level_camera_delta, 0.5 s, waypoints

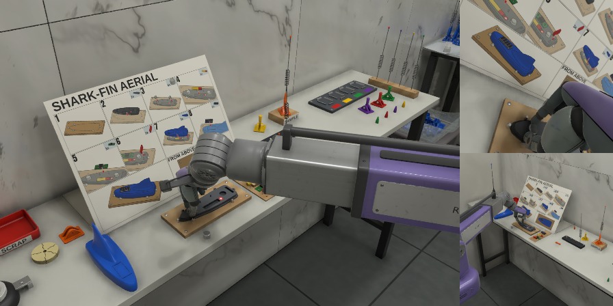R -86 597 705, 0 100 0, -39 0 92, 0, tips 15 35 122, 16 63 122, 7 32 70, -8 29 65, -17 31 56. Base. Camera 629, 0 54 84, 100 0 0

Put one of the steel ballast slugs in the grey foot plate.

R500500500500500500511t500489500i499508501m500501508r500499504l500500505 B500500500
